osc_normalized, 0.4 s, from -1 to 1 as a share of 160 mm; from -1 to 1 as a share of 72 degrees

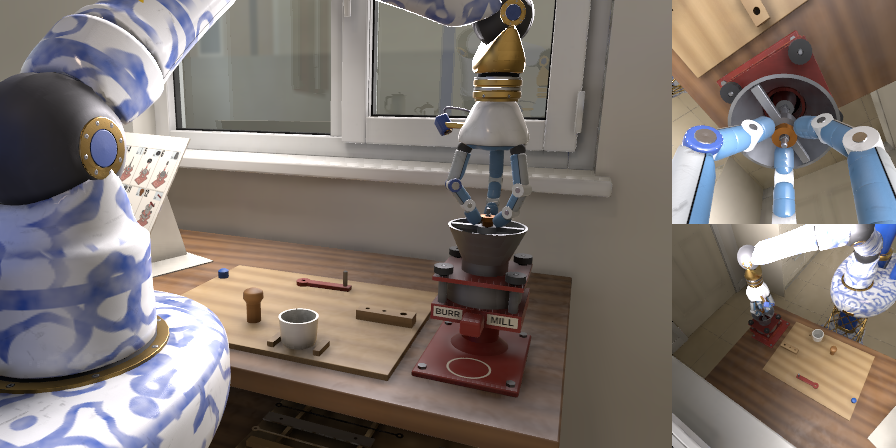R 504 -269 196, 0 0 -100, 51 -86 0, 20, tips 0 -18 146, 16 9 146, -16 9 146. Camera -244 -387 352, 89 41 -23, 42 -91 0

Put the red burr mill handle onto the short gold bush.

[0.000, 0.000, 0.000, 0.000, 0.000, 0.000, 0.59, 0.000, -0.023, 0.008, 0.023, 0.011, 0.010, -0.020, 0.014, 0.010]
